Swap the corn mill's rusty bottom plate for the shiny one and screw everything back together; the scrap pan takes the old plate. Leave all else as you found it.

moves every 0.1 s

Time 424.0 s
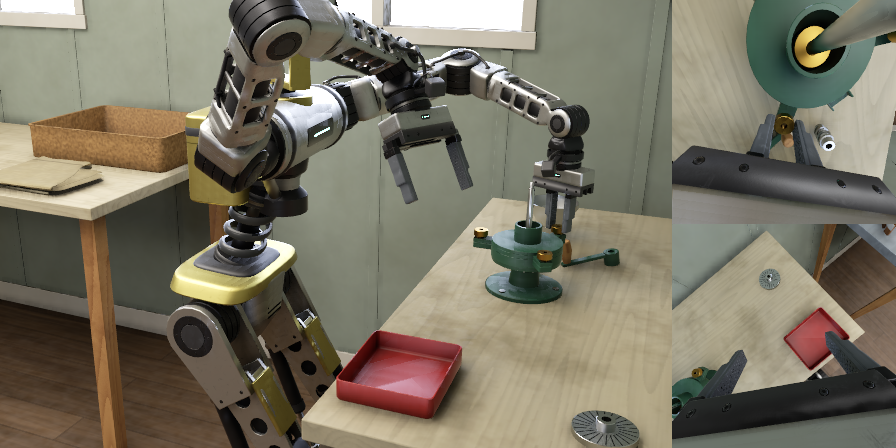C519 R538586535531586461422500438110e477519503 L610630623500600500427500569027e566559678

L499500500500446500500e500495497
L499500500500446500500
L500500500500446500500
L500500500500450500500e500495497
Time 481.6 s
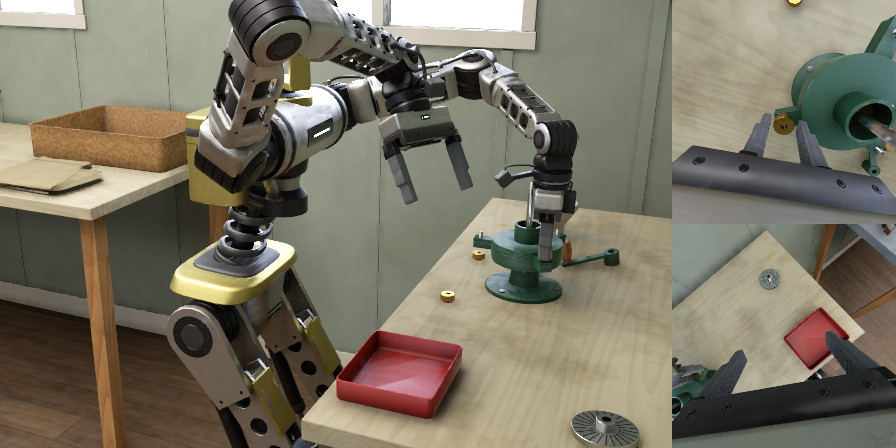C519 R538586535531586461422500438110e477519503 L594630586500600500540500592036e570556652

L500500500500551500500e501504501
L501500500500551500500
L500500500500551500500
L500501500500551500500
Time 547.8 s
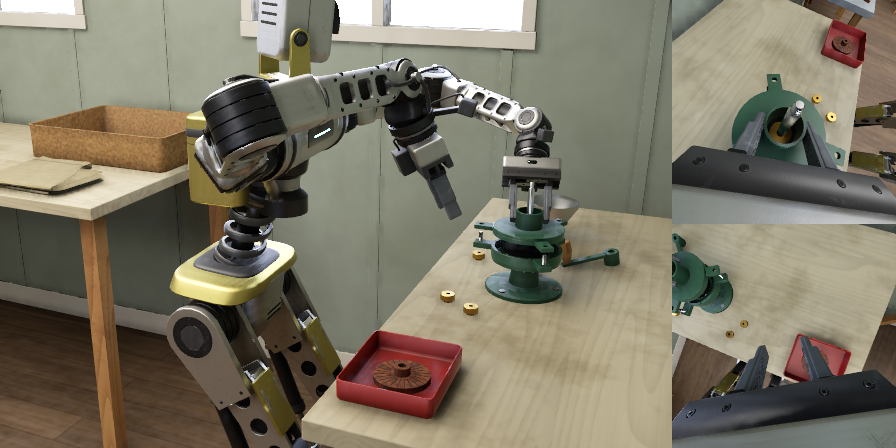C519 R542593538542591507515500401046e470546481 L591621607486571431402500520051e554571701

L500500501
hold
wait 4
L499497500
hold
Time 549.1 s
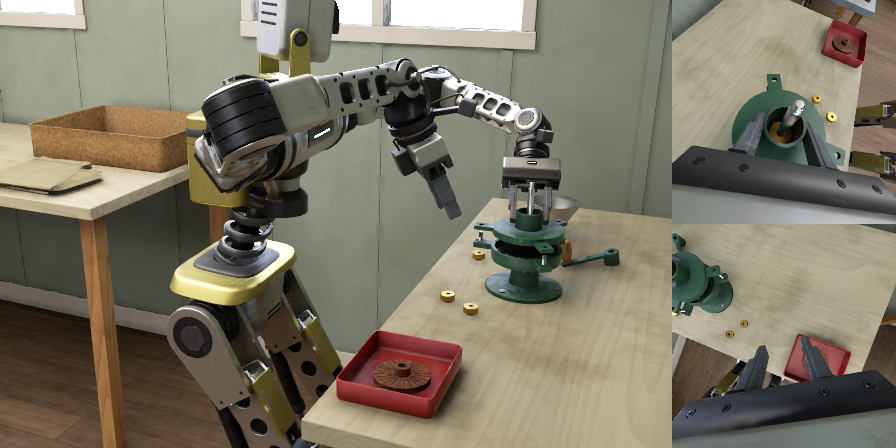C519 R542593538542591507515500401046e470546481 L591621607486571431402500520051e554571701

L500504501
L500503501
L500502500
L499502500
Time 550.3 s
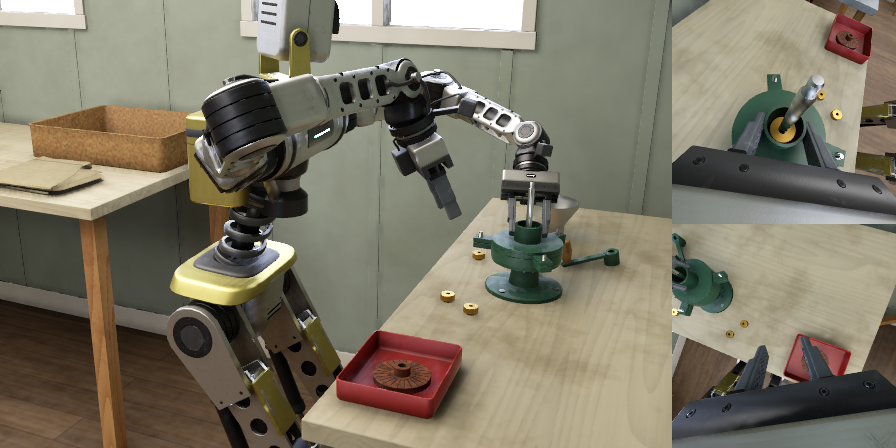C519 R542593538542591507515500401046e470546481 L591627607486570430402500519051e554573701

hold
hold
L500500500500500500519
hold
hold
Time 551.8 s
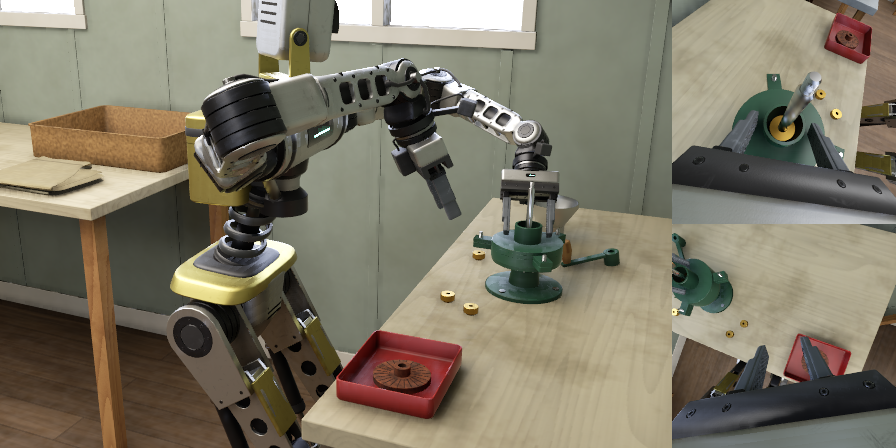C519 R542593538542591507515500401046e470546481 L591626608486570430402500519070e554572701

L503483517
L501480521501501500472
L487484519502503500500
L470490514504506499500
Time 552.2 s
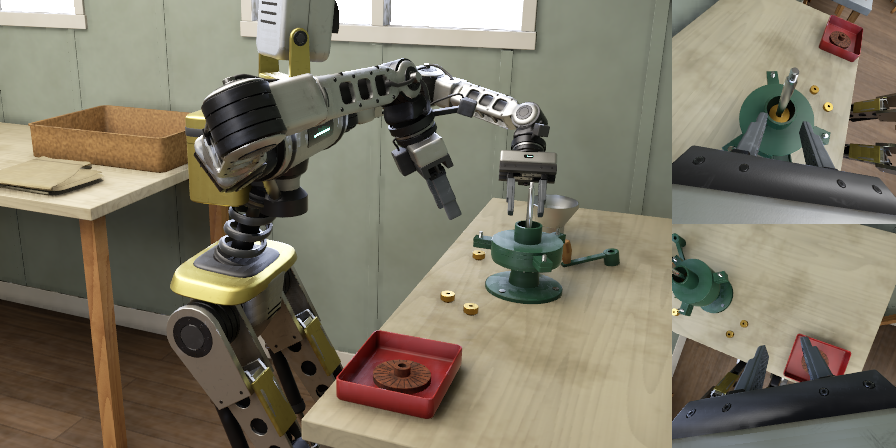C519 R542593538542591507515500401046e470546481 L590619616485571431402500521042e549571706

L456498507510511497500
L450504500515517495500
L451508490517521493500
L456511480517523492500
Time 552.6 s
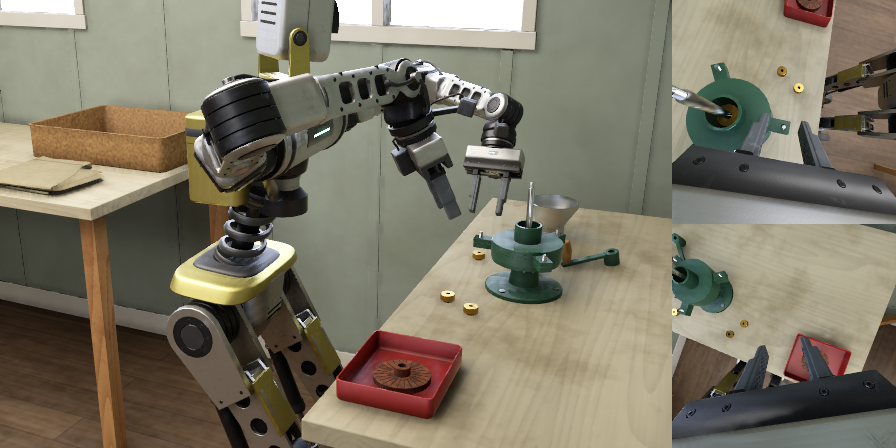C519 R542593538542591507515500401046e470546481 L569620616477584452410501544042e548569707

L465514471516523490500e535481457
L474516464516523489500e540478440
L485517459515523487500e537480430
L494519457513523486500
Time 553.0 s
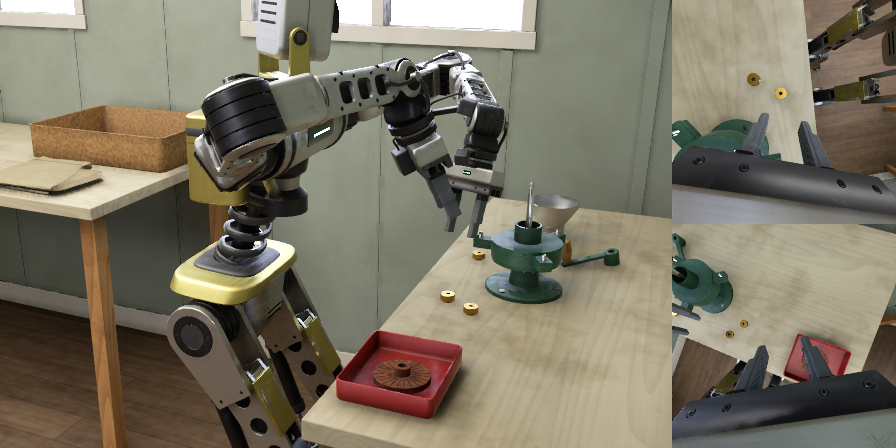C519 R542593538542591507515500401046e470546481 L557627601481597482431500573042e564560682

L501520456511522486500
L506523457509520487500
L508528464505514490500
L508531474502508494500
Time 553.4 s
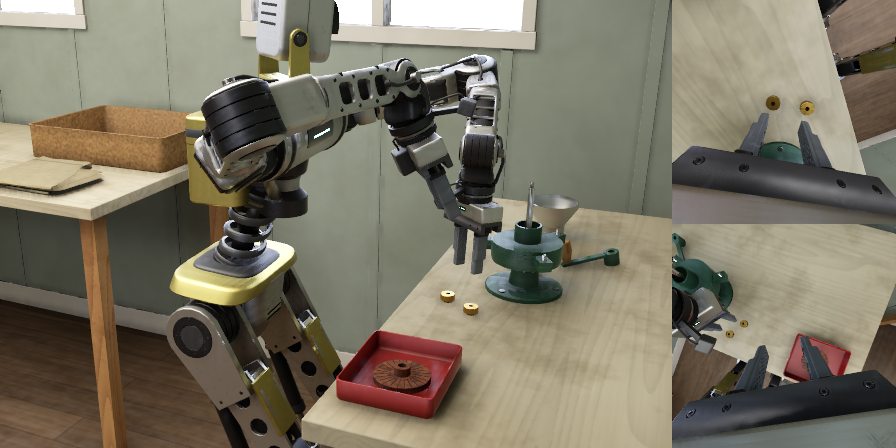C519 R542593538542591507515500401046e470546481 L559637583498600499455499589042e571560652

L505526487501503497500
L502518496e501507492
L500509499e500502497
hold
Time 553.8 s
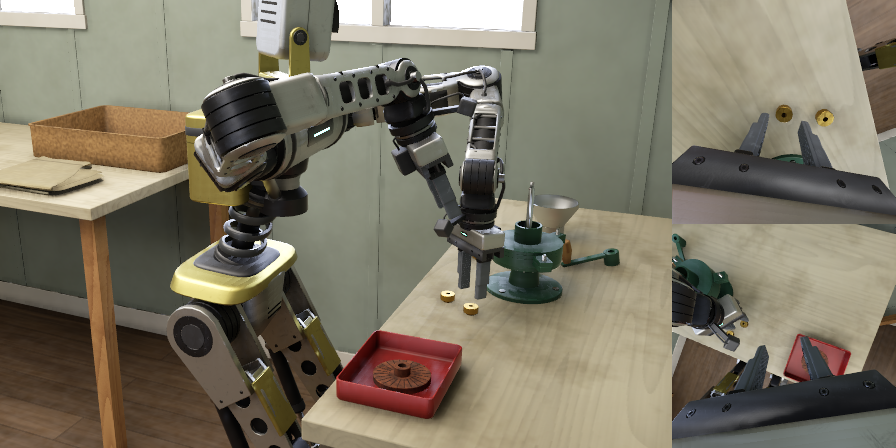C519 R542593538542591507515500401046e470546481 L561646580500600501457499590042e571564645

hold
hold
hold
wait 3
L501500501
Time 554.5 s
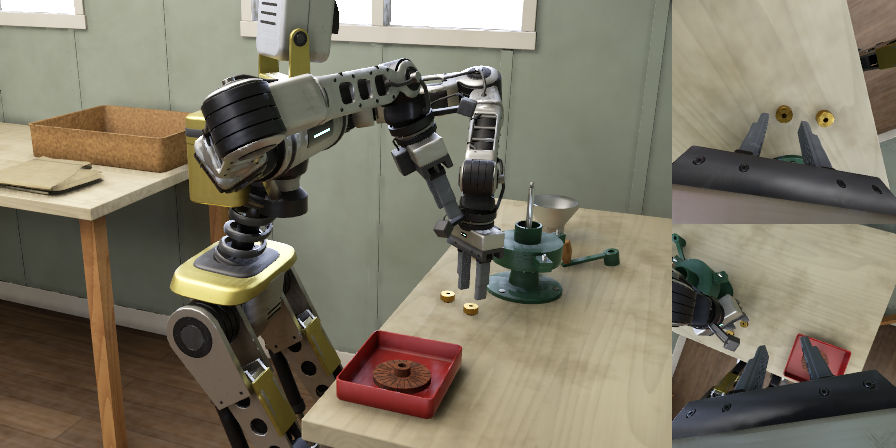C519 R542593538542591507515500401046e470546481 L560646580500600500457500590042e571564646

hold
hold
hold
L500505500500499500500
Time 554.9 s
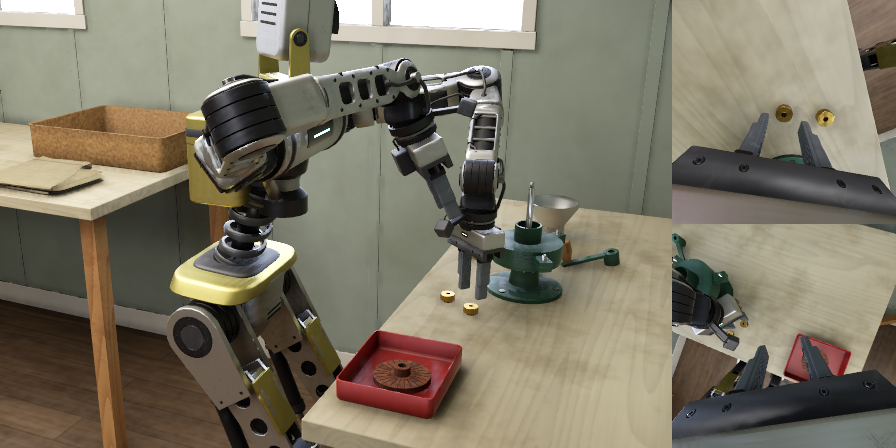C519 R542593538542591507515500401046e470546481 L561646580500600500457500590042e571564646

L500511500500498500500
L500516501500498500500
L500517501500498500500
L500513500
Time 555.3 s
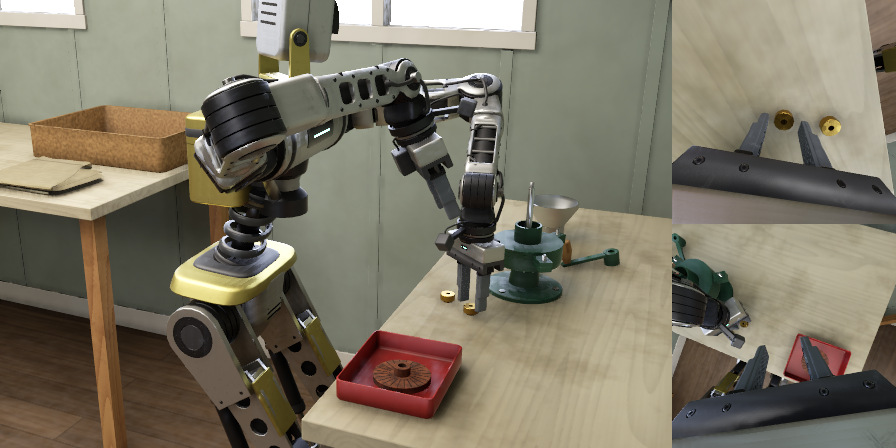C519 R542593538542591507515500401046e470546481 L561653580500600500454500589042e571568645

L500508500
L501504500
hold
hold
hold
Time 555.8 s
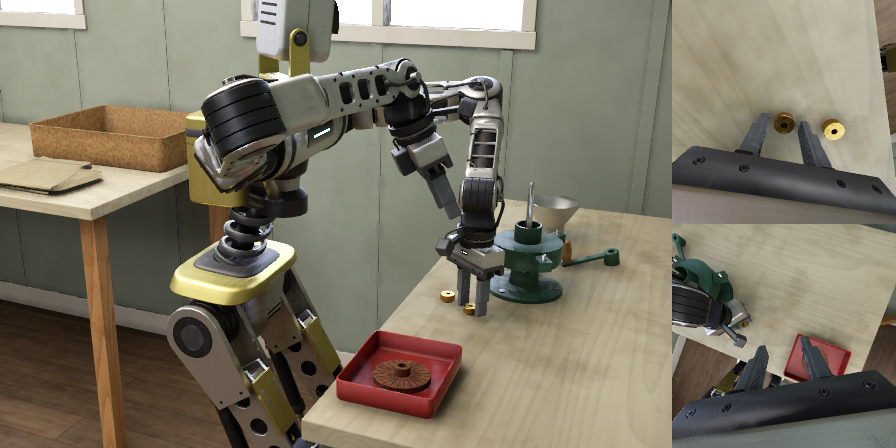C519 R542593538542591507515500401046e470546481 L561654580500600500454500589042e571569645

L499500500500500500472
hold
L500500500
hold
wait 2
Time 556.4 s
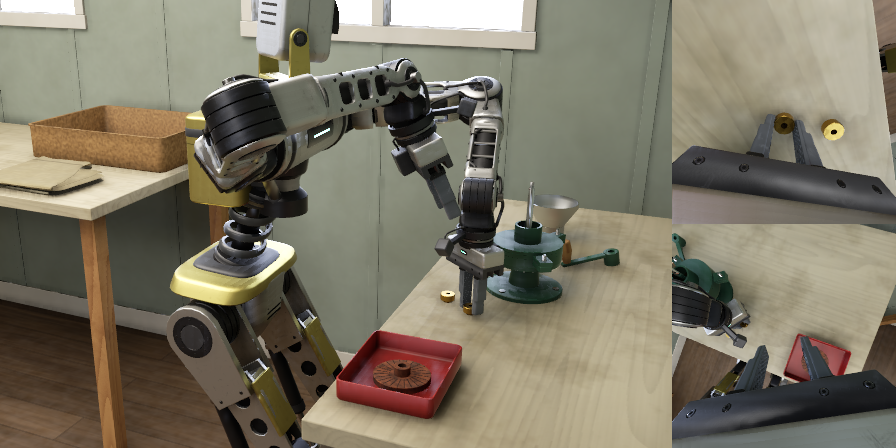C519 R542593538542591507515500401046e470546481 L561654580500600500454500589027e571569644

L500492500
L501483500500498500500
L507470501500490500500e499482508
L514461503500481500500e498477512
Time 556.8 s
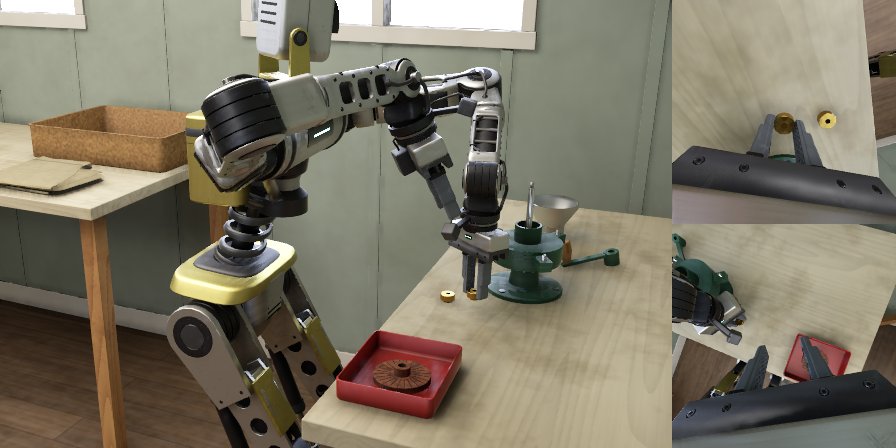C519 R542593538542591507515500401046e470546481 L563644580500600500445500583027e571565646

L524460505500470500500e497477514
L533464506500462500500
L538467507500458500500
L541472508500458500500
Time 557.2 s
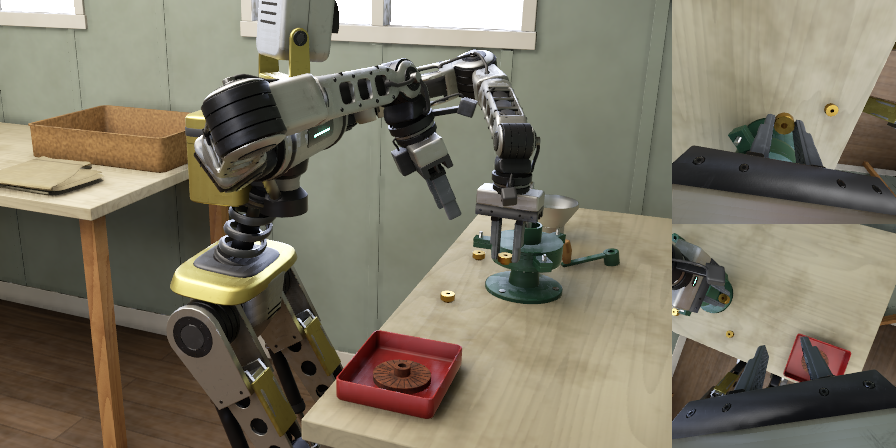C519 R542593538542591507515500401046e470546481 L578629583500600500408500539027e570557652

L540478508500463500500
L537484507500469500500e498493500
L529492505500480500500
L521499504500490499500
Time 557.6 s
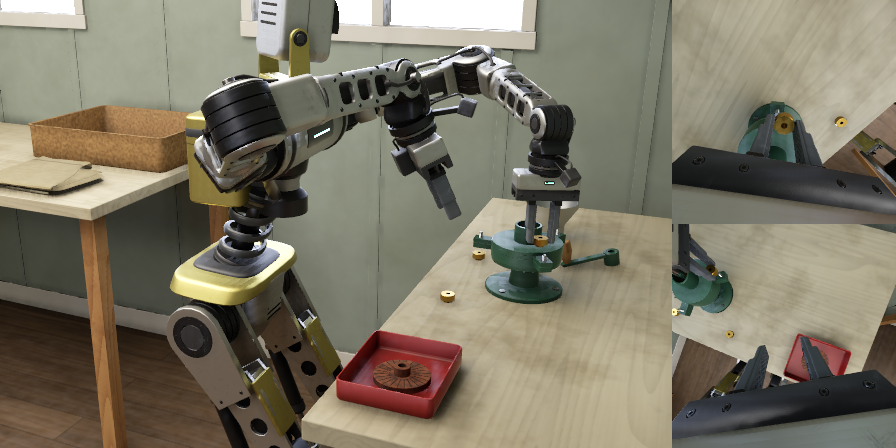C519 R542593538542591507515500401046e470546481 L591623586499600500400499502027e569554653

L511506502501496499500
L503508501
L500505500500500500500
L500502500
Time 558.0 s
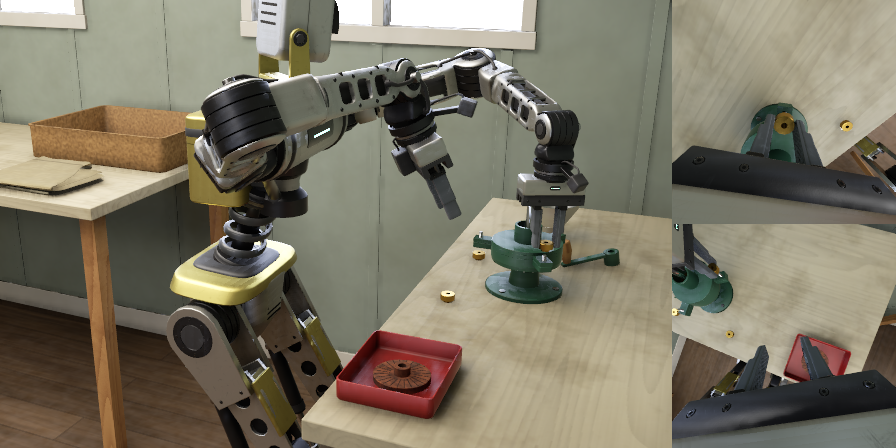C519 R542593538542591507515500401046e470546481 L594625587500600501400500498027e570556653

hold
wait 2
L499501500
L499504500
L500506500
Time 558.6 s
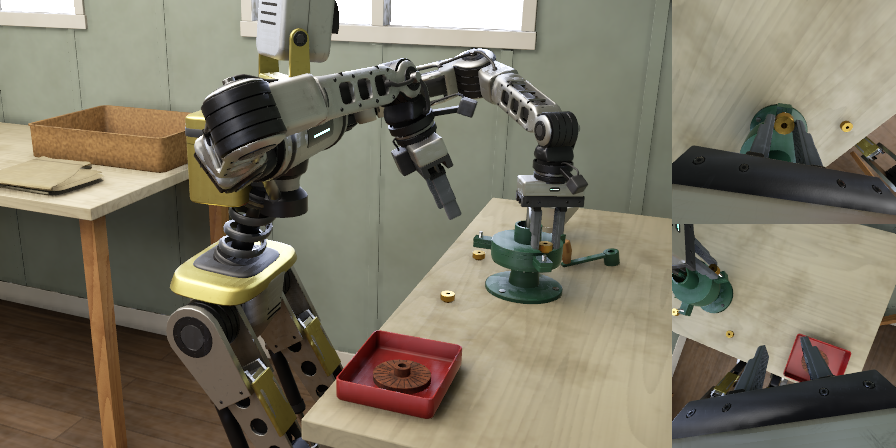C519 R542593538542591507515500401046e470546481 L594626587500600500400500498027e570556653

L500507500
L500507500
L500506500
hold
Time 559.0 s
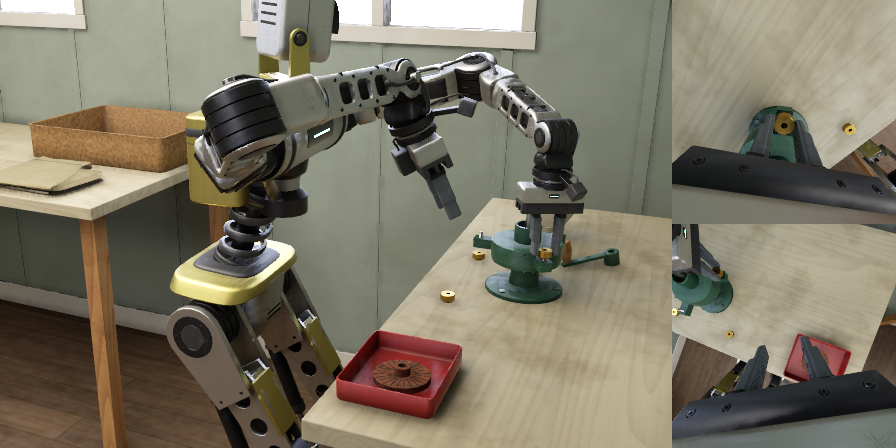C519 R542593538542591507515500401046e470546481 L594629587500600501400500498027e570558652

hold
hold
hold
L500501500500523500500
L500501500500546500500e501504501
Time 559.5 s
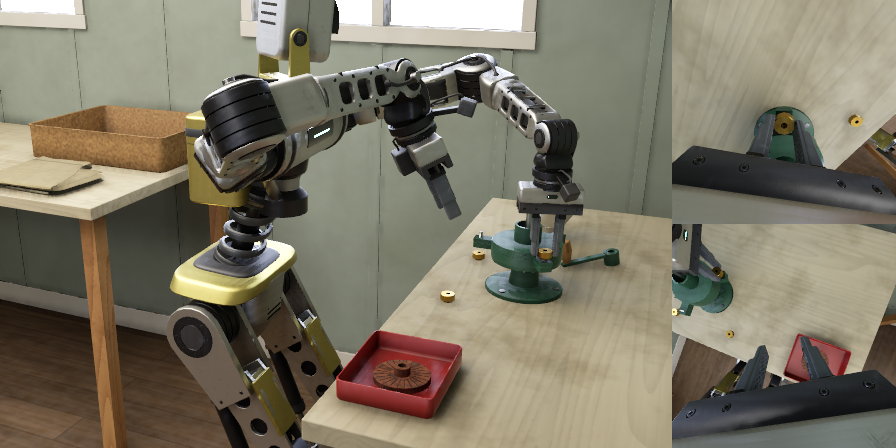C519 R542593538542591507515500401046e470546481 L594629587500600500402500522027e570559653

L500501500500553501500
L500501499500554501500
L500501499500554501500e501506501
L500501499500554501500
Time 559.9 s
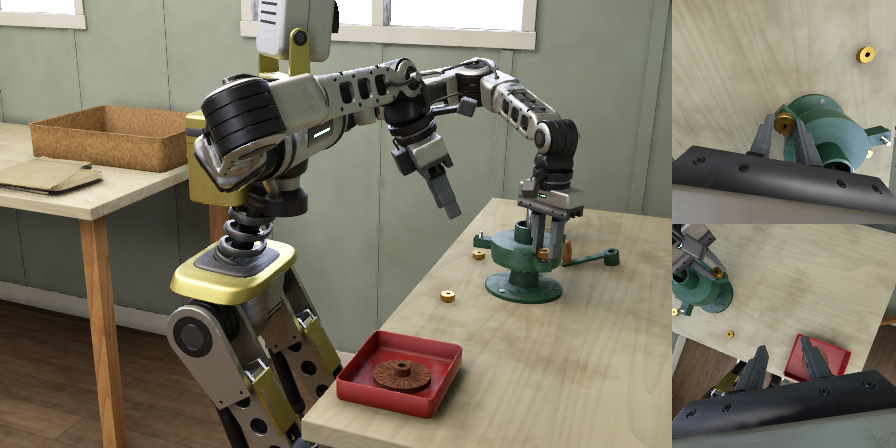C519 R542593538542591507515500401046e470546481 L594630586500600500441500581027e571561653

L500501499500554501500e500502500
L500501499500554501500
L500501499500554501500
L500501499500554501500
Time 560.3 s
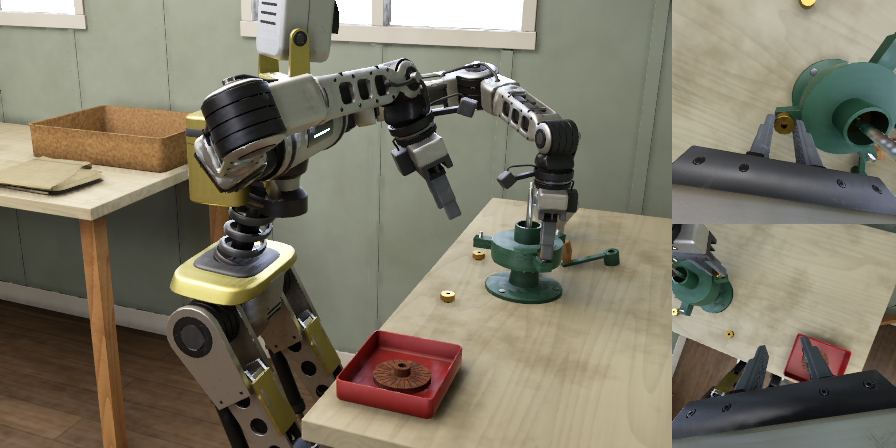C519 R542593538542591507515500401046e470546481 L595630586500600500529500596027e571563653

L499501499500554500500e501504499
L499501500500554500500
L499501500500554500500
L499501500500554500500e500501501
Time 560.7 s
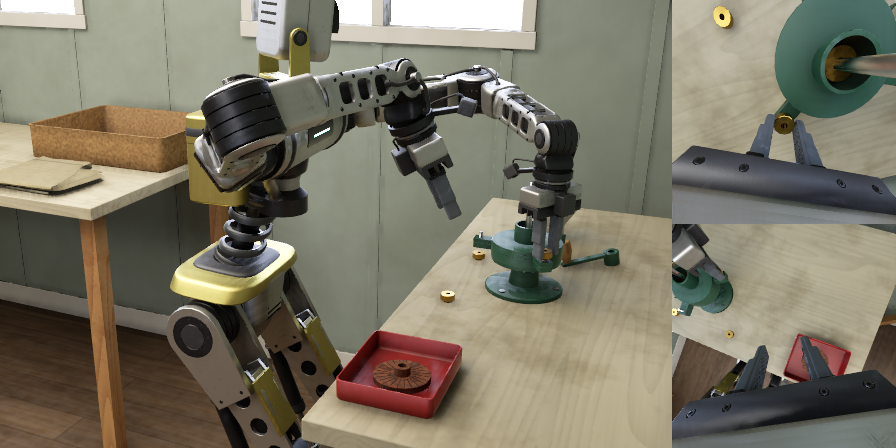C519 R542593538542591507515500401046e470546481 L594630586500600500585500553027e571565654

L499501500500554501500
L499501500500554501500
L499501500500554501500
L499501500500554501500e500501500
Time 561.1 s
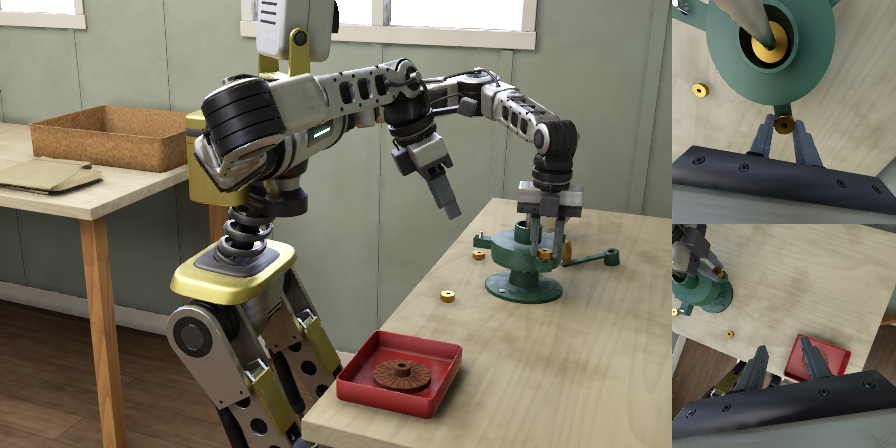C519 R542593538542591507515500401046e470546481 L594630586500600500593500463027e572566654

L499501500500554501500
L500501500500554501500
L500501500500554501500
L500501501500554500500e500501502
